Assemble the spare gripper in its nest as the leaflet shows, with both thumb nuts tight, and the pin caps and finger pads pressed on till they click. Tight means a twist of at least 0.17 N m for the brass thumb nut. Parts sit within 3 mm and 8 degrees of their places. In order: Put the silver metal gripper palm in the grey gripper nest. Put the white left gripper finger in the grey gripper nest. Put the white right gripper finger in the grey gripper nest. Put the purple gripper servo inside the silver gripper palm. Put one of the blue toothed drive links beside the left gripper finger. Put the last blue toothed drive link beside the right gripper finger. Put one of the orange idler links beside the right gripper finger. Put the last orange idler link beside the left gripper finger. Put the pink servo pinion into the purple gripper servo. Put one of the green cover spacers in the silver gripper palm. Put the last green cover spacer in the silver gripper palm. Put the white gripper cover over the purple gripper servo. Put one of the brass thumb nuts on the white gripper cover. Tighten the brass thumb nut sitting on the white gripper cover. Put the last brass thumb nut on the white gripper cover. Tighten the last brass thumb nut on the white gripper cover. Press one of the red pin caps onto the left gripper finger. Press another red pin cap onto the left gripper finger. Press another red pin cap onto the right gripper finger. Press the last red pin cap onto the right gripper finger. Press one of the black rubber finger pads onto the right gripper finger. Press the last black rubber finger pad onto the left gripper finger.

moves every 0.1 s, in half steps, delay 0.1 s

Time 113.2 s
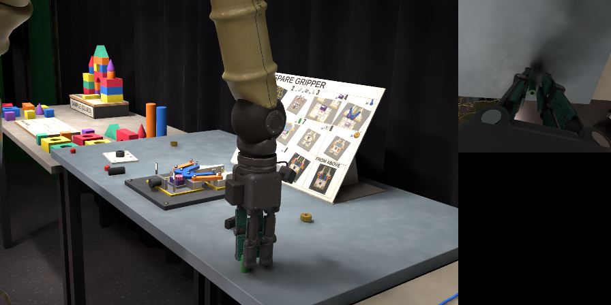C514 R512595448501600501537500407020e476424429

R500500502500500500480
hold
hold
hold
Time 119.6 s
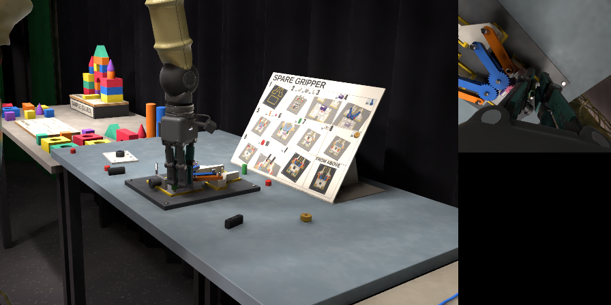C514 R473589534501600501456501410012e446417512

R498508502
hold
R500502500
hold
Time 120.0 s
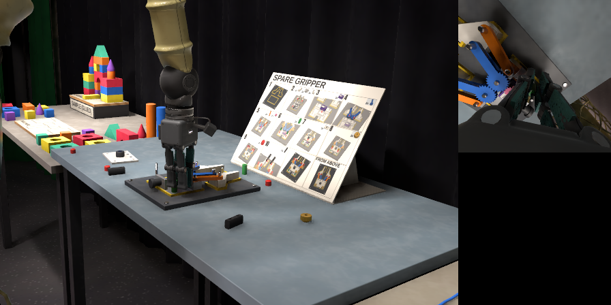C514 R473591535501600501456501410012e447418513

hold
R500502500500500500510
R500502500500500500506
hold
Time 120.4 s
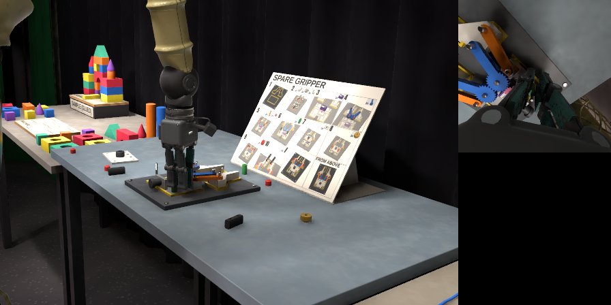C514 R473591535501600501456501410012e447418512

hold
R500490500
R500474500
R498458500e477470469
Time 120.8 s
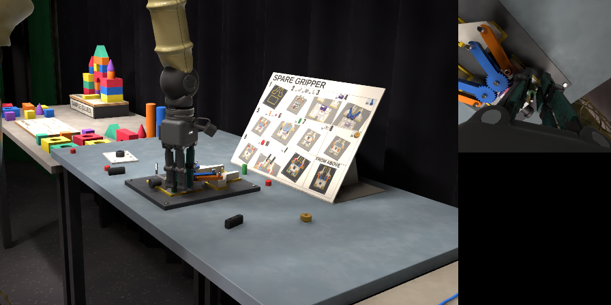C514 R473591535501600501456501410018e447418512

R498444500e468462462
R512438514500492500500e466464465
R531440542500476500500
R550454572500460502504
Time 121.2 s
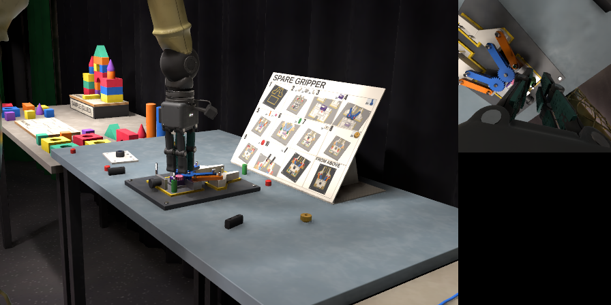C514 R474579536501600501458501409018e440410505

R567478591498450502500
R575496603500444500503
R574502605500442500500
R574500605500440500500
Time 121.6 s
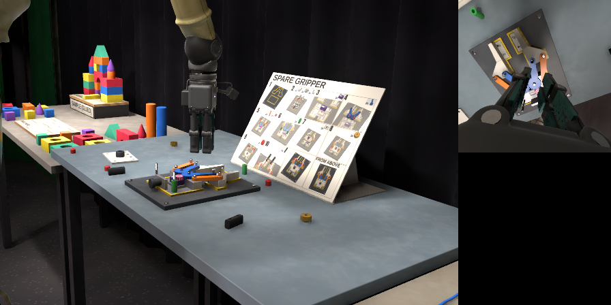C514 R487573554500600500492500400025e446413505

R574500605502440498500e573556513
R569512600502444498505e572562515
R563528589502450498500
R547546567502462500500
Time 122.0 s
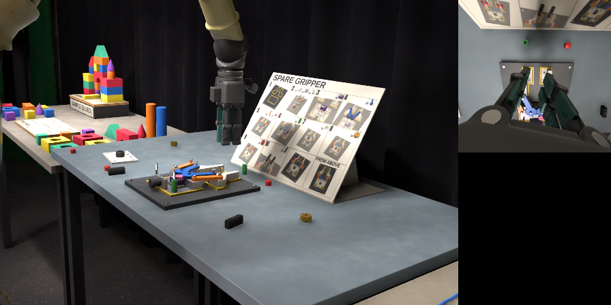C514 R502573577500600500536500407030e461426509

R525558539502480500500
R509554516502492498500
R501536506
R498520502
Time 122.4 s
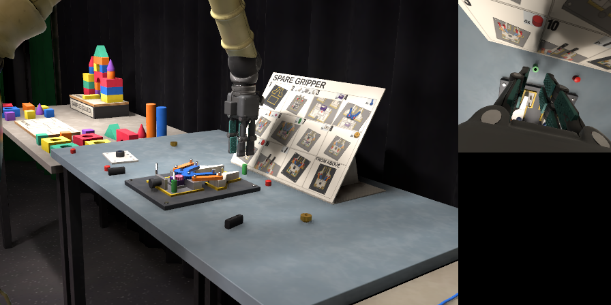C514 R510584587499600500553500415030e470438516

hold
hold
hold
R498500500
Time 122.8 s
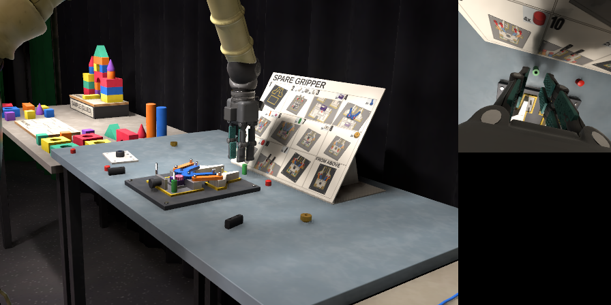C514 R510587587500600501553501415030e471440517

hold
hold
R500500500
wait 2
R498508502500498500500
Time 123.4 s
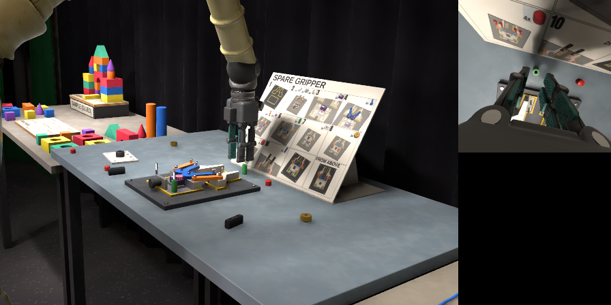C514 R509587587500600501553501415030e471440517

R498518502
R498528500
R498532500
R498526500
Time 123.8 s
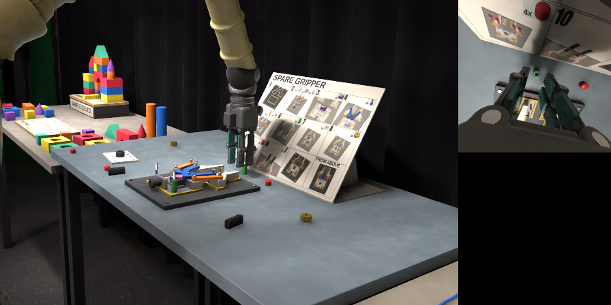C514 R509591587500600501553501415030e471442518

R500514500
R500506500
hold
hold
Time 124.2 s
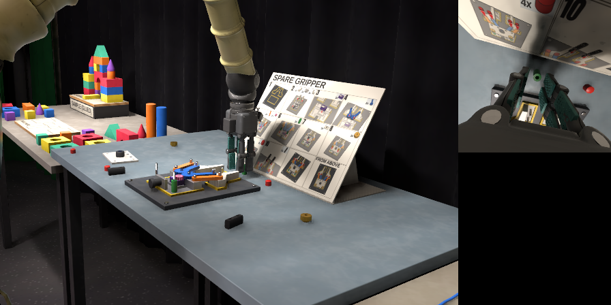C514 R509595587500600501553501415030e472444520

R500500500500500500490
hold
hold
hold
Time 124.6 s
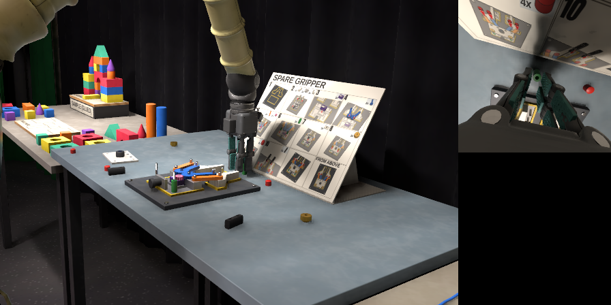C514 R509595587500600501553501415020e472444520

R498500500500500500480
hold
hold
hold
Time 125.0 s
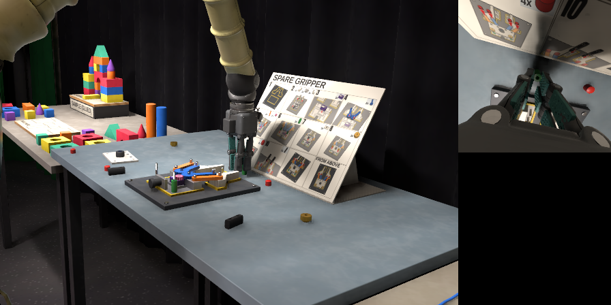C514 R509595587500600501553501415013e472444520

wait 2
R500484500
R500464500
R500434500
R494410497500502500500e479448462
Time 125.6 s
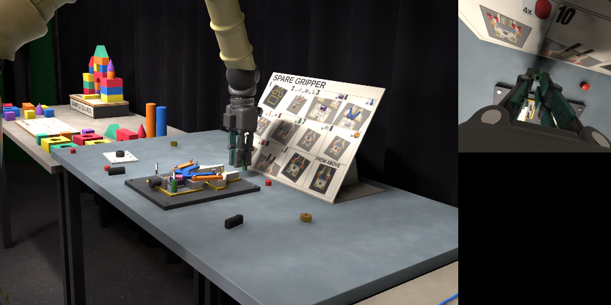C514 R509590587500600501553501415013e471442519

R472404485500514500500e460432460
R445416470498528502500
R416446458498540502500
R397478451500550500500
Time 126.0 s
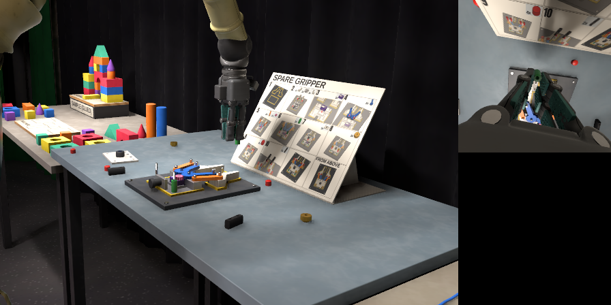C514 R501571582500600501541501409013e462428511

R392496444500556500500
R393500442498556502500
R393500442498556502500
R392500444500554502500
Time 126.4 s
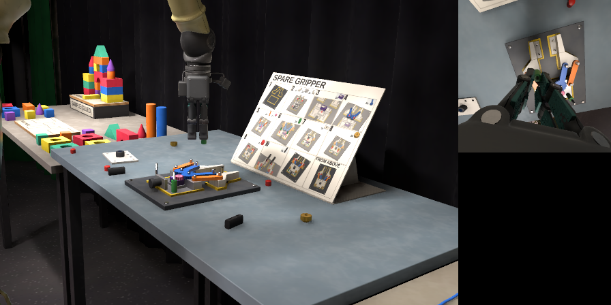C514 R478570570501600501501501400013e442415512

R398502447500552502500e421468500
R409506453500546502500e432478504
R431518465500536502500e455492512
R451530477500526502500e480504519
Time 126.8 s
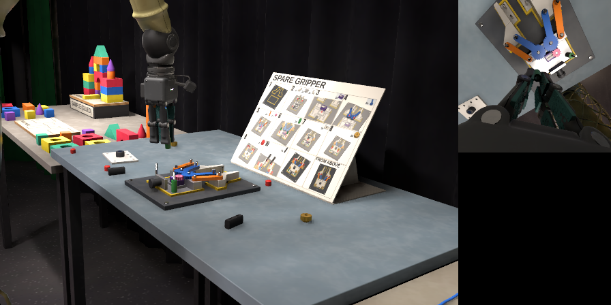C514 R457571559501600501465502407013e423408513

R476530487e501512518
R493522495500504500500e508510514
R500510500e509506506
hold
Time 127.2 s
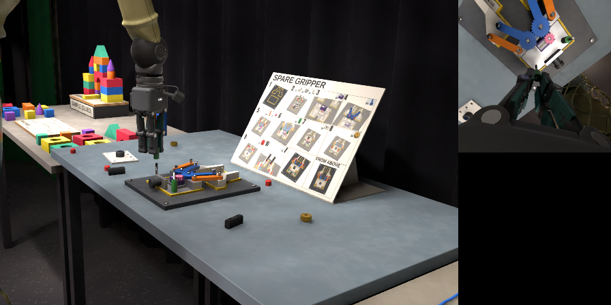C514 R452576557500600501457501410013e421409517

R500500500
hold
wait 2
R500500502
hold
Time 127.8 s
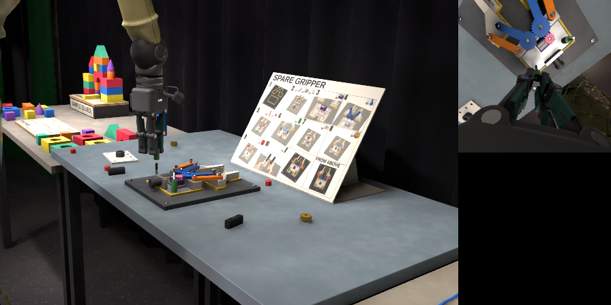C514 R452576557500600501457501410013e422409517

R500500500
hold
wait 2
R500502500
R498506500498500500500
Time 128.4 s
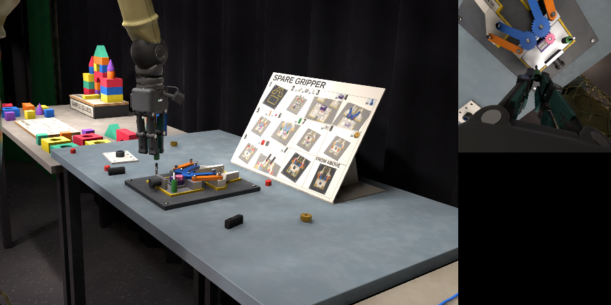C514 R453576557500600501457501410013e422410517

R498510500
R498510502
R500510500
R500510500
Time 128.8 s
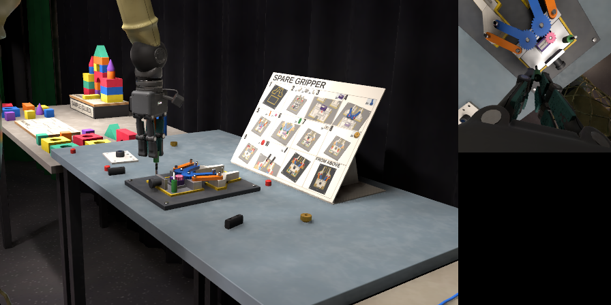C514 R452578557501600500457501410013e422411519

R500510500
R500510500
R500510500
R500510500
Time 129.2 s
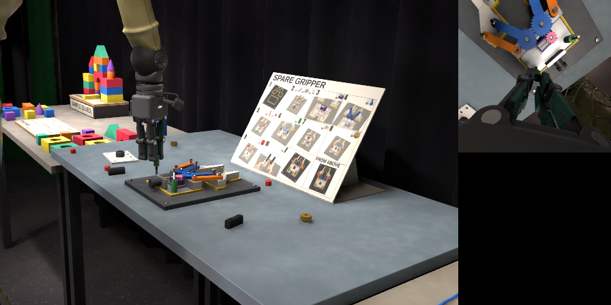C514 R452581557501600500457501410013e423412521

R498510500
R498510500
R500510500
R500510500
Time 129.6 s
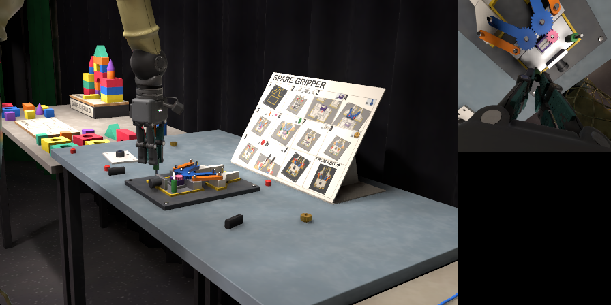C514 R452583557501600500457501410013e424414522

R500510500
R500510500
R500510500
R498510500
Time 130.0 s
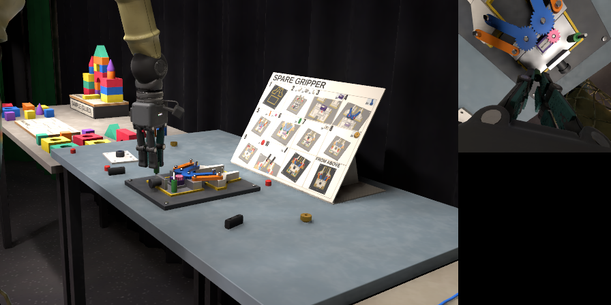C514 R452585557501600500457501410013e426415524

R498510500
R500510500
R500510500
R500510500
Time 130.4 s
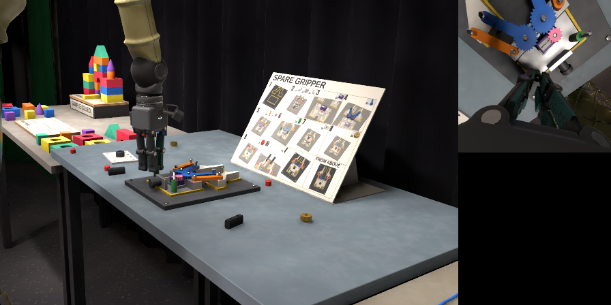C514 R452588557501600500457501410013e427417526

R500510500
R500510500
R498510500
R498510500
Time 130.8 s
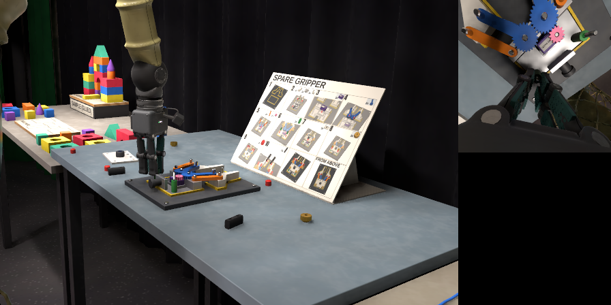C514 R452590557501600500457501410013e428418527

R500508500
hold
hold
R500502500500500500510
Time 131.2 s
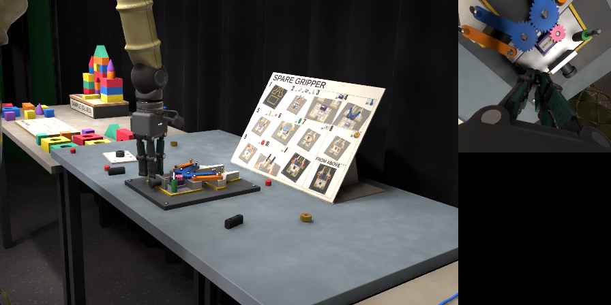C514 R452591557501600500457501410013e429419528

R500502500500500500505
hold
hold
R498496500
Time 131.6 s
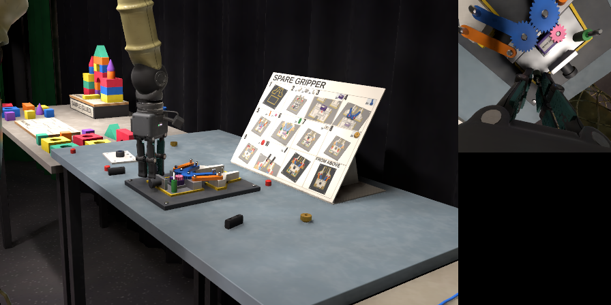C514 R452592557501600500457501410018e429420528

R500484500
R500468500
R498450500
R497440506500500500503
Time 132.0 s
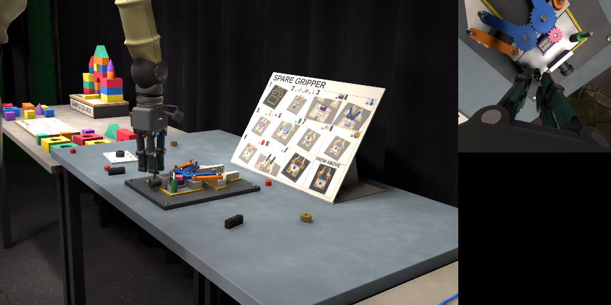C514 R452587557501600500457501410018e427417526

R486438530500498502500
R476442553e453474481
R481466539500498500500e482486485
R493488515e524494480
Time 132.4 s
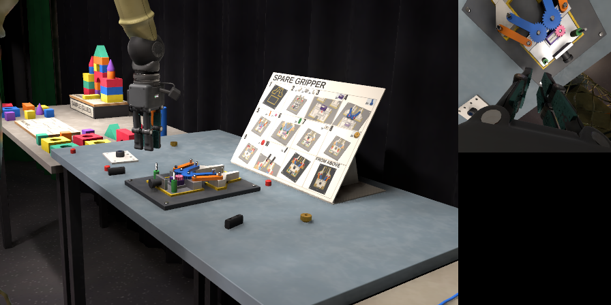C514 R449574564500600501458501409021e417410520

Re545500476
R502502498e547502476
Re545502476
Re545502478
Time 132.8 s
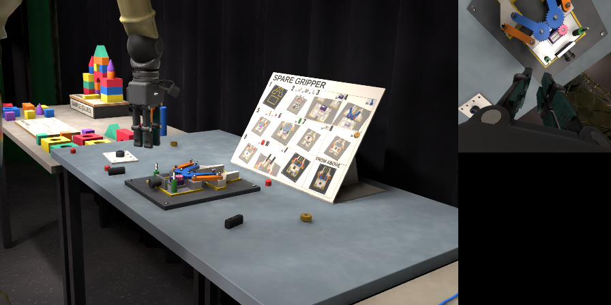C514 R449573564500600501458501409021e424409515

Re545504478
R497500504500500500504e542508479
R478500543500498500500e526514505
R457498590500496500508e495520540
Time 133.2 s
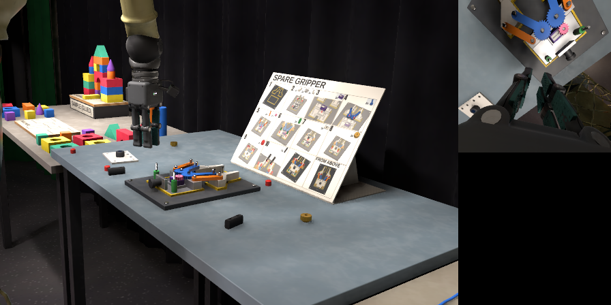C514 R448573566500600501458501409024e433410510

R445498614498494500500e472526562
R442500616500494500505
R445500612502494500500
R447500612502494500504
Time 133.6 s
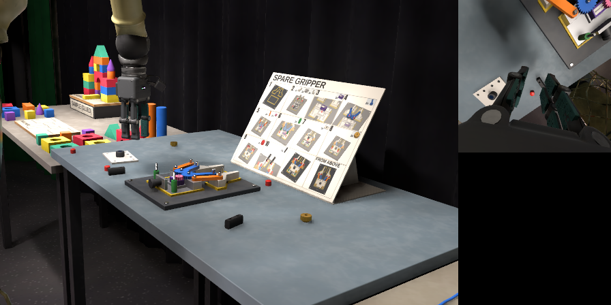C514 R437573587501600500461500408034e429415521

R445502614500494500500e494540556
R443506614500494502503e521550551
R453522601502494502500e535560553
R461542582502496500500e535568555
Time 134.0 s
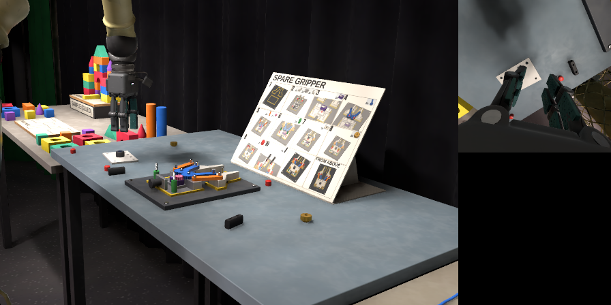C514 R424574614500600499466499406042e427424534

R472558554e532566548
R486562524e519552538
R497548506e514532523
R500528498e514520511
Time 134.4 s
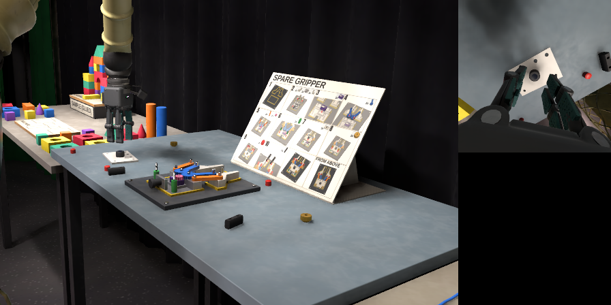C514 R419586624500600499467499406042e433438545

R500514498e516512501
Re517508497
hold
hold
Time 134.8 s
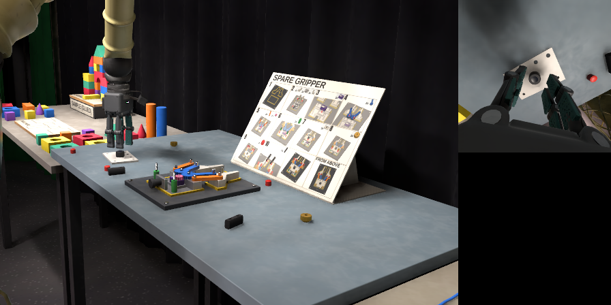C514 R419589624500600500467500406042e436441546

R500500500
hold
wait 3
R498510500502498500500
R498520500
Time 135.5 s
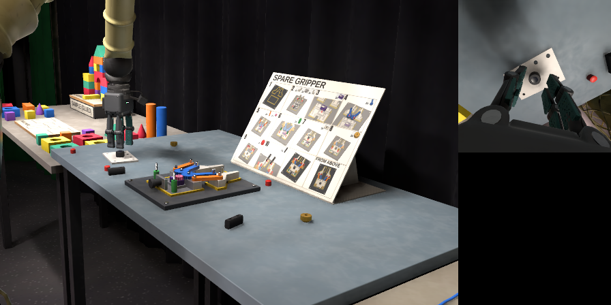C514 R419589624500600500467500406042e437441546

R498526500
R500528500
R498524500e506516509
R498516500e513514504
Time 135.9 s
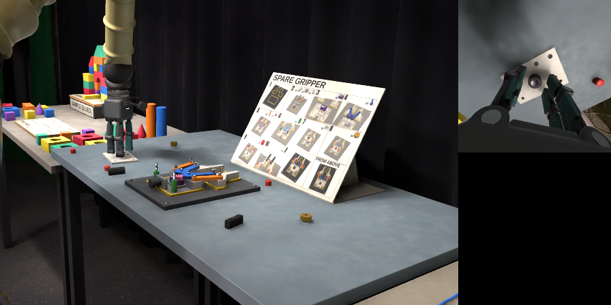C514 R419594624500600500468500405042e436444549

Re510508502
hold
hold
R500500500500500500490
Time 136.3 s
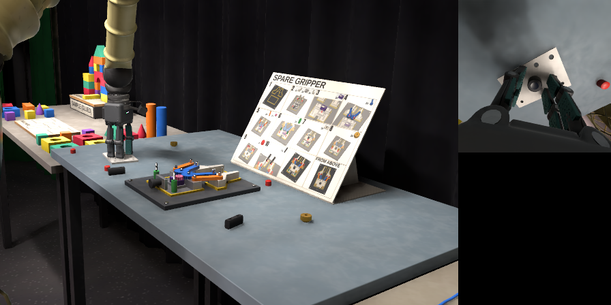C514 R419596624500600500468500405042e438446549

hold
hold
hold
R500500500500500500468
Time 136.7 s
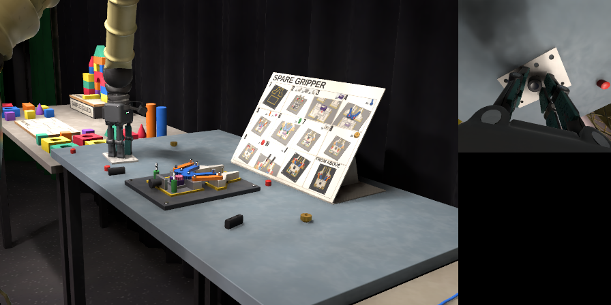C514 R419596624500600500468500405032e438446549

R500500500
hold
hold
hold
hold
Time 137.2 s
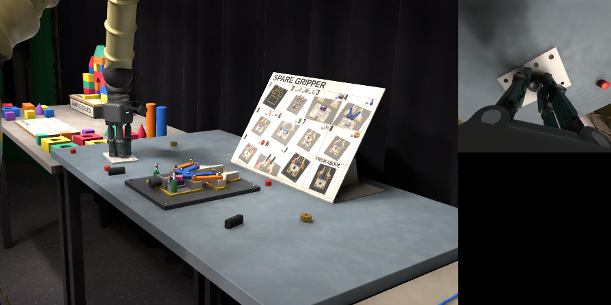C514 R419596624500600500468500405023e438446550

R500484500
R500466500
R500436500
R503412494e511452453
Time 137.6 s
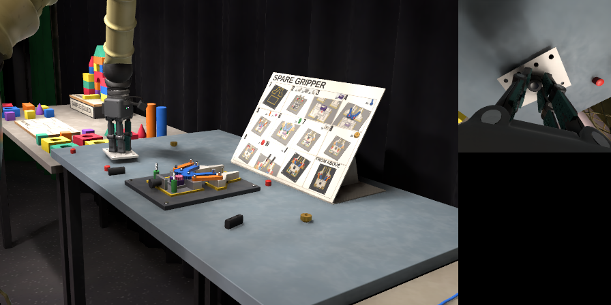C514 R419593624500600501468501405022e438444548

R517404475500498500500e524442435
R532414449500496500500e532442423
R548444425500496502500
R562478408498494502500
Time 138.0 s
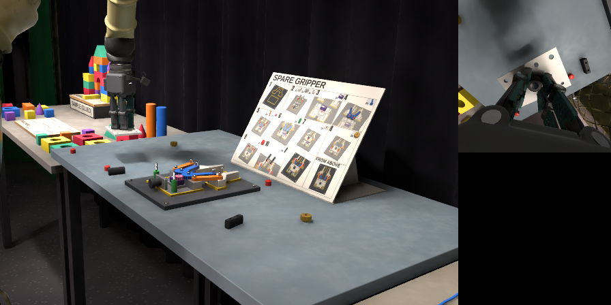C514 R424572616500600502470502405022e442431535

R567496400498494500500e548472427
R567500398498494500500e548476425
R567500398498494500500e544478425
R567500398498494500500e543480422
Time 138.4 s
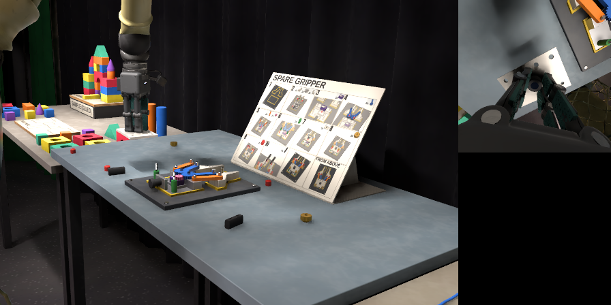C514 R438571595500600501474501403022e452424518

R567500400498496500500e541482420
R565500400498496500500e539486418
R565500400498494500500e538488413
R565498402500494500500e536490413
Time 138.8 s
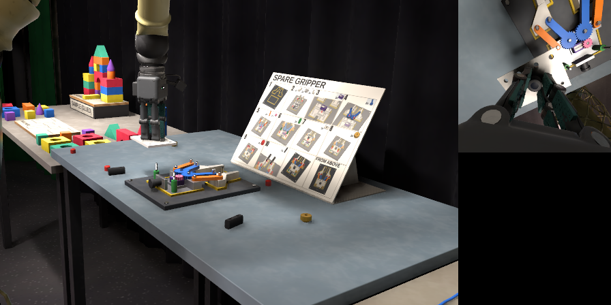C514 R453571573500600501478501402022e461421500

R562502408500494500500e531494418
R556506417e527498430
R542518437498496498500e522506457
R528528458
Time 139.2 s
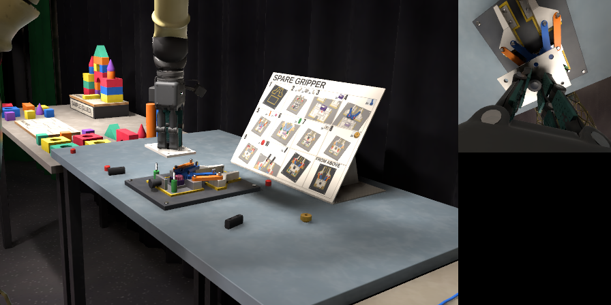C514 R466572554499600502481502402022e469419482

R514528480
R503518494498500500500
R500510500
R500504500
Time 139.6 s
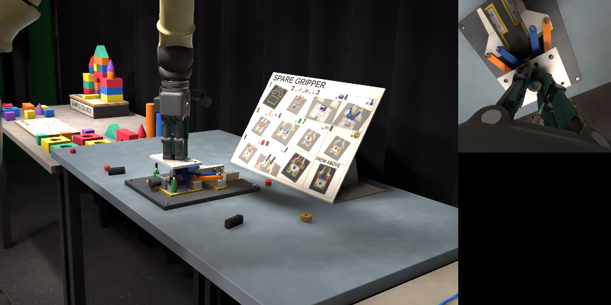C514 R468578550500600501482501402022e471421481

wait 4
R500500500
hold
hold
hold
R498500500
R498504500
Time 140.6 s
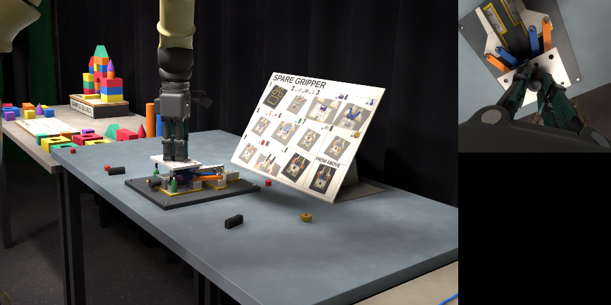C514 R469578550500600501482501402022e471421482

R498506500498502500500
R498508500
R498508500
R498510500
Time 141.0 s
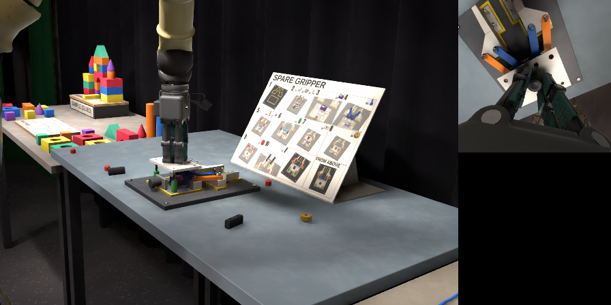C514 R468580550500600500481500402022e471422484

R500510500
R500510500
R498510500
R498510500
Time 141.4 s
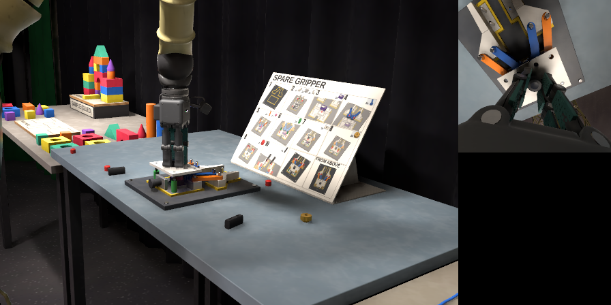C514 R468582550500600500481500402022e471422486

R500508502
R500508500e506506503
R500510500e506506503
R500510500
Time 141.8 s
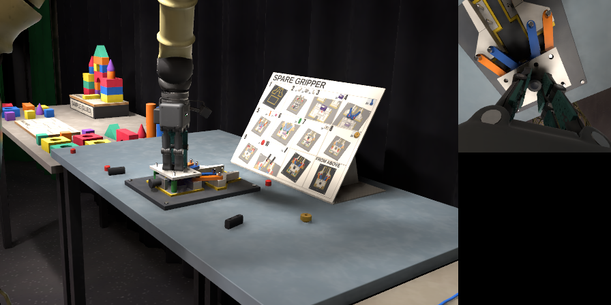C514 R468584550500600500481500402022e471423488

R500506500
R498502500
hold
hold
